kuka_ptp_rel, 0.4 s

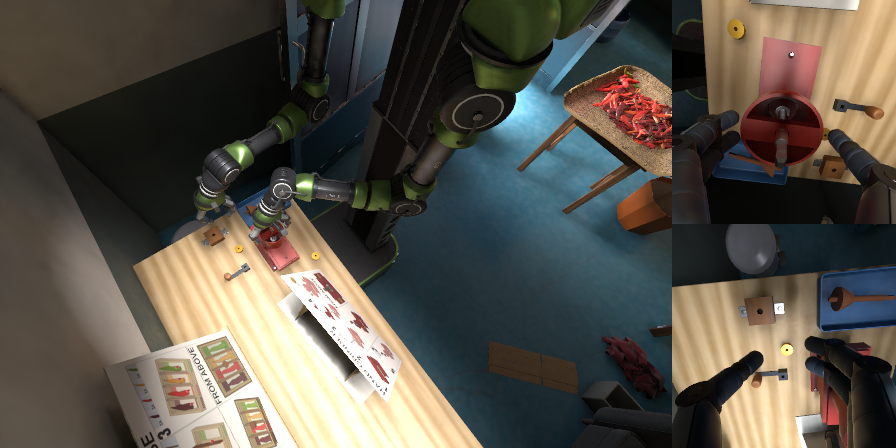R joints -12 2 95 -9 -57 -166, 539 -137 973, 1 0 -100, -100 -1 -1, 42, tips 0 -30 146, 12 29 147, -12 29 147. L joints -39 -4 101 -28 -68 -133, 428 4 967, 0 1 -100, 100 7 0, 90, tips 0 54 145, 12 -53 147, -12 -53 147. Torso joints 824. Base. Camera 568 428 1963, -30 -30 -91, -81 59 8

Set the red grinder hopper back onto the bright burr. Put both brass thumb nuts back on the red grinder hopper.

R: PTP_REL {A1 -0.04, A2 -0.03, A3 0.06, A4 -0.04, A5 -0.03, A6 0.04}
R: GRIP(41.9)
L: PTP_REL {A1 0.54, A2 -3.03, A3 11.09, A4 1.40, A5 -6.91, A6 -4.34}
L: GRIP(64.7)
L: SET_thumb({thumb_x 0.0, thumb_y -14.6, thumb_z 0.0})
L: SET_index({index_x 0.0, index_y 13.2, index_z 0.1})
L: SET_middle({middle_x 0.0, middle_y 12.2, middle_z 0.1})
